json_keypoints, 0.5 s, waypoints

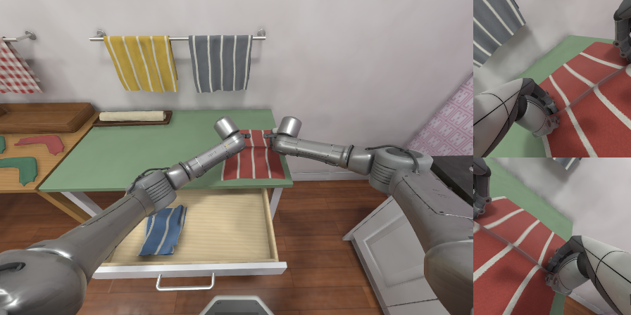R 799 -187 815, 1 0 -100, 100 0 1, 6, tips 18 43 132, 24 64 134, 6 68 134, -12 65 132. L 799 23 815, 1 0 -100, -100 0 -1, 6, tips 18 -43 132, 24 -64 134, 7 -67 134, -11 -64 132. Base. Head 0 46. Camera 136 -1 1428, 70 0 -72, 0 -100 0
{"right": {"points": [797.1, -186.7, 934.7, 785.3, -187.0, 814.6, 811.7, -187.0, 814.9], "thumb": [17.5, 43.2, 132.0], "index": [24.1, 63.6, 133.9], "middle": [6.3, 68.0, 133.9], "ring": [-11.7, 65.1, 131.7]}, "left": {"points": [797.1, 23.3, 935.0, 785.5, 22.8, 814.9, 811.7, 22.9, 815.2], "thumb": [17.6, -43.3, 131.9], "index": [24.2, -64.0, 134.3], "middle": [6.6, -67.4, 134.3], "ring": [-11.4, -64.5, 131.5]}, "base": [0.0, 0.0, 0.000], "head": [0.000, 0.799]}

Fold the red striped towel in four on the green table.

{"right": {"points": [796.9, -187.1, 932.0, 781.9, -187.4, 811.9, 813.3, -187.5, 812.1], "thumb": [16.5, 41.5, 132.9], "index": [24.6, 63.9, 134.9], "middle": [6.3, 68.9, 134.6], "ring": [-11.7, 64.0, 131.7]}, "left": {"points": [797.6, 23.6, 931.9, 782.8, 23.4, 811.9, 813.4, 23.6, 812.0], "thumb": [16.3, -41.6, 132.7], "index": [24.2, -65.6, 135.0], "middle": [6.6, -67.7, 134.2], "ring": [-11.4, -63.0, 131.5]}, "base": [0.0, -0.1, 0.000]}
